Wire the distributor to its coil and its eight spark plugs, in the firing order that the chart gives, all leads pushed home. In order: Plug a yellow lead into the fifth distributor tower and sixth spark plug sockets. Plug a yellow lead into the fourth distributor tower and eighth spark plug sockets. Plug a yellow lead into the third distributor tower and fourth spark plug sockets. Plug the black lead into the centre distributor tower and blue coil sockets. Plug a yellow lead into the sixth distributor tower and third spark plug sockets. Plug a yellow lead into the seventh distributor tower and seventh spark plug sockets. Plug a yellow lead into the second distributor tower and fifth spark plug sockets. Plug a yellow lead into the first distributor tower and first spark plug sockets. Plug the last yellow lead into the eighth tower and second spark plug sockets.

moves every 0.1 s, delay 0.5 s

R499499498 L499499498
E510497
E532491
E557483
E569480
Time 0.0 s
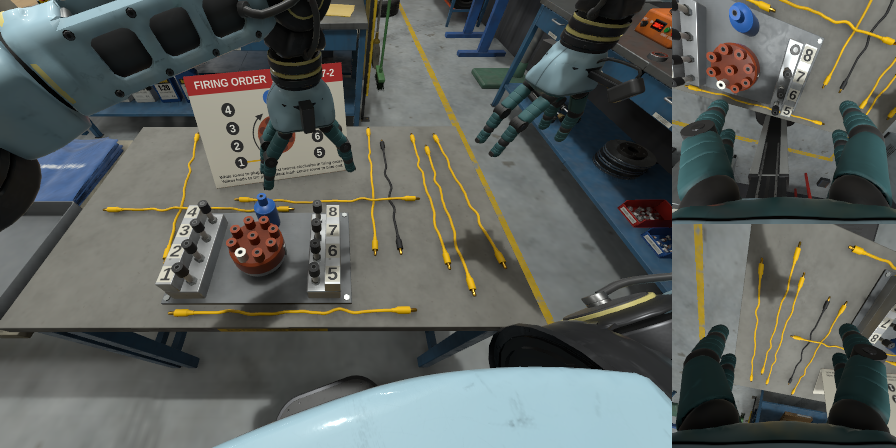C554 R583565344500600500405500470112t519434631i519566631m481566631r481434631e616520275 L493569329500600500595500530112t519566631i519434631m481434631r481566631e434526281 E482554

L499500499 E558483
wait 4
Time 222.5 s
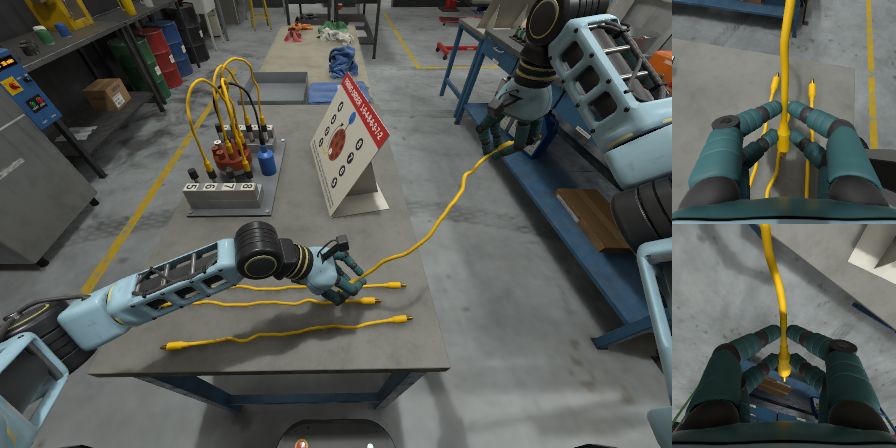C549 R589573367507600504447500584003t519490629i519510629m481512630r481488630e596548294 L514618314570570514520500402003t518510630i519491629m481487631r481513631e406590275 E500549

hold
L499500499
L498500499
hold
hold
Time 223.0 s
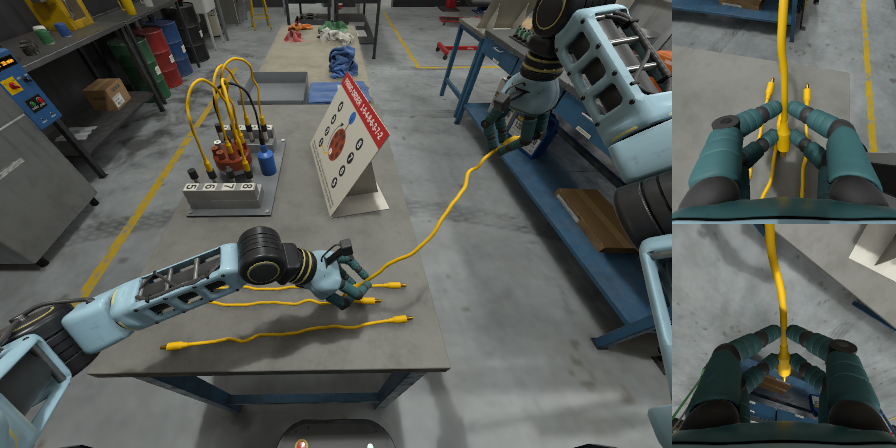C549 R590572367508600504446500584003t519490629i519510629m481512630r481488630e595546294 L515618313572568514519500402003t518510630i519491629m481487631r481513631e406591275 E500549

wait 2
B498504499
B494512498
B490521496
B486530495
B482538494
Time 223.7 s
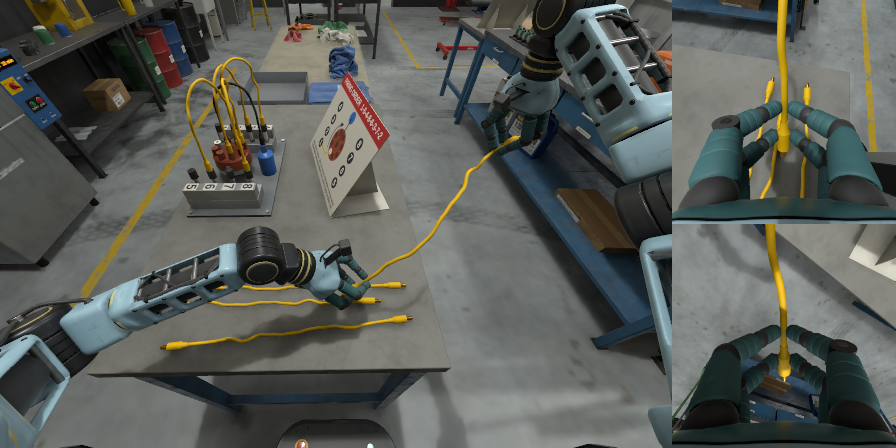C549 R590572367508600504446500584003t519490629i519510629m481512630r481488630e595547294 L515618313572568514519500402003t518510630i519491629m481487631r481513631e406591274 E500549

B479545493
B476551491
B474556490
B472559490
B471562490
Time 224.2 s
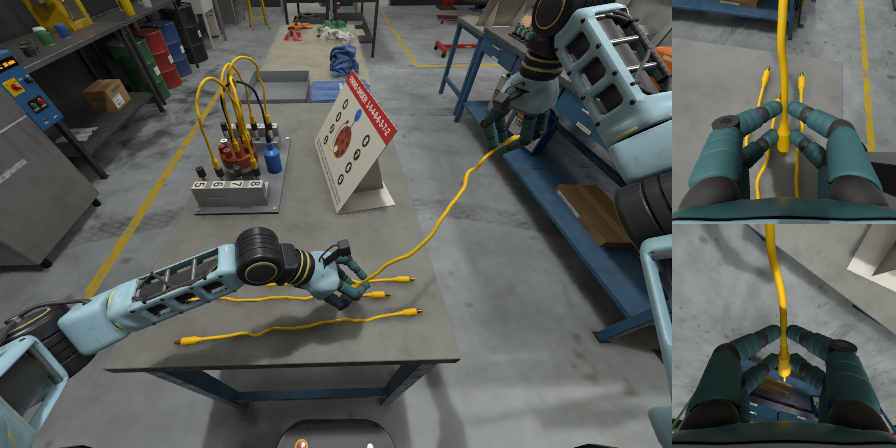C549 R590572366508600504446500584003t519490629i519510629m481512630r481488630e596547295 L514618312572568514519500402003t518510630i519491629m481487631r481513631e406591274 E500549

B470563489
B470563489
B470562490
B472560490
B474556490
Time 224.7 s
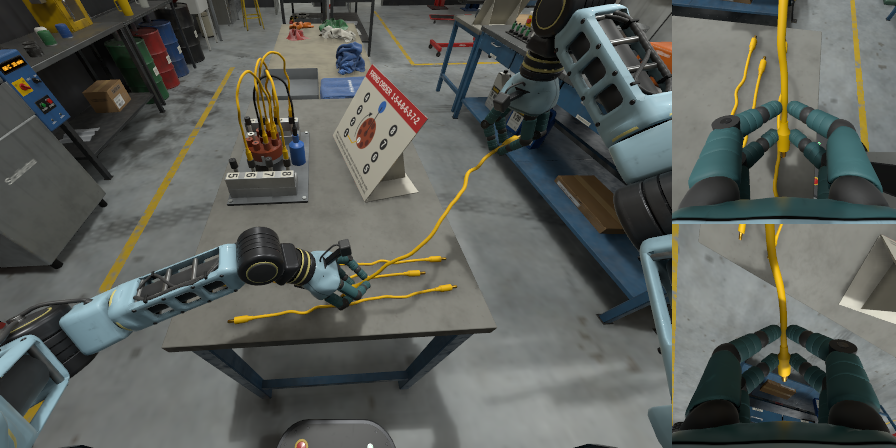C549 R590572367508600504446500584003t519490629i519510629m481512630r481488630e598547296 L515618313572568514519500402003t518510630i519491629m481487631r481513631e408591275 E500549

B476551491
B478545493
B482538494
B486530495
B490522496
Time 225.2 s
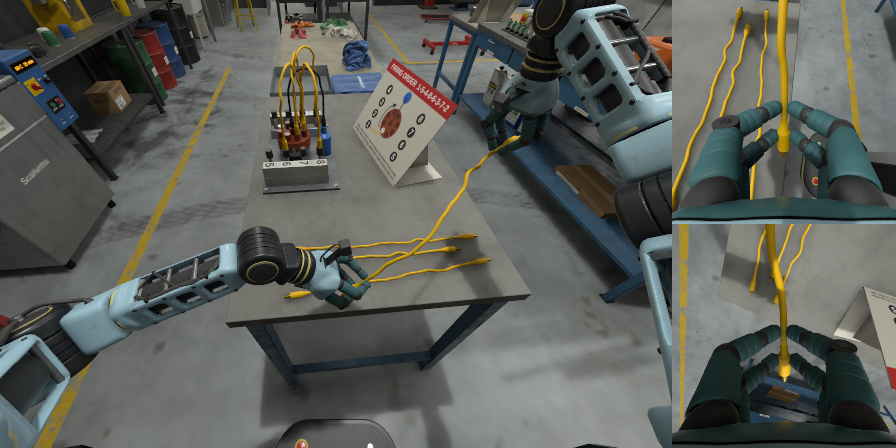C549 R590571367508600505446500584003t519490629i519510629m481512630r481488630e598547296 L515618313572568514519500402003t518510630i519491629m481487631r481513631e409591276 E500549

B494513498
B498505499
B500504497
B502509493
B504515489
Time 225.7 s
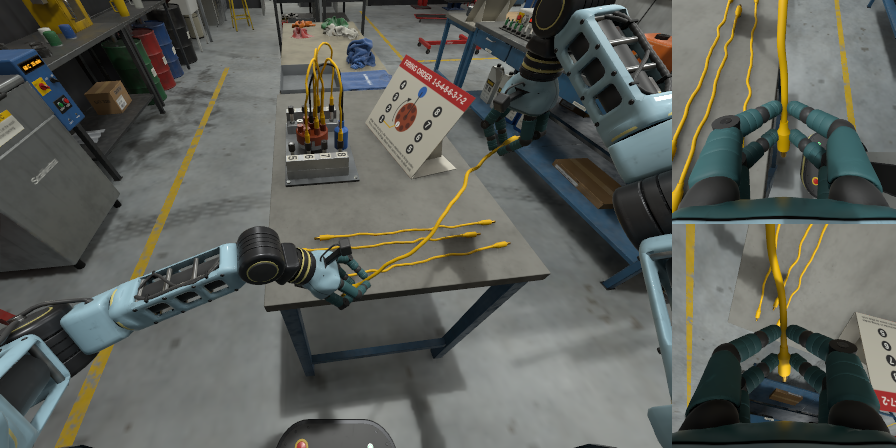C549 R590571367508600505446501584003t519490629i519510629m481512630r481488630e596547295 L515618313572568514519500402003t518510630i519491629m481487631r481513631e407591275 E500549

B505521486
B506527482
B508533478
B510538474
B511543471
